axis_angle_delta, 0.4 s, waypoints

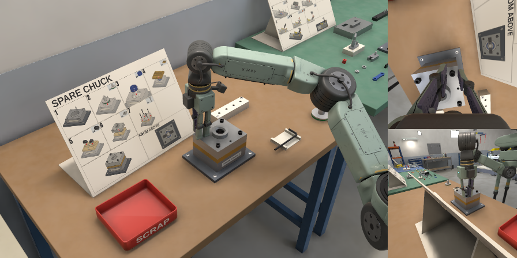R 787 99 115, 0 0 -100, 98 -21 0, 24. Base. Camera 81 730 880, 59 -51 -63, -66 -75 -1

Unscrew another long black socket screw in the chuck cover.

position: 0.0 0.0 0.0; rotation: 0.08 0.32 0.95 0.2; gripper: 0.0
base: 0.0 0.0 0.0
